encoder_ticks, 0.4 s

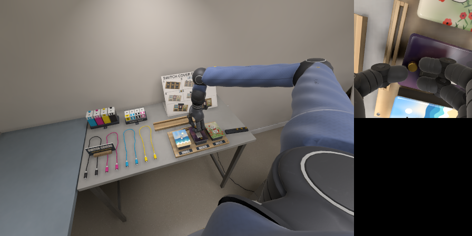R joints 78 70 -93 109 -78 -8 -48, 631 -500 921, 0 1 -100, -100 5 0, 13, tips 0 -18 159, 15 17 160, -15 17 160. Torso joints 818. Base. Head -32 43. Camera 126 -53 1639, 62 -38 -69, -53 -85 0
2940,2840,990,3289,1162,1952,1496,13,0,-18,159,15,17,160,-15,17,160,818,0,0,2048,1685,2537

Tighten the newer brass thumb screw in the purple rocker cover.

2954,2848,970,3299,1173,1950,995,12,0,-18,159,15,17,160,-15,17,160,818,0,0,2048,1685,2537
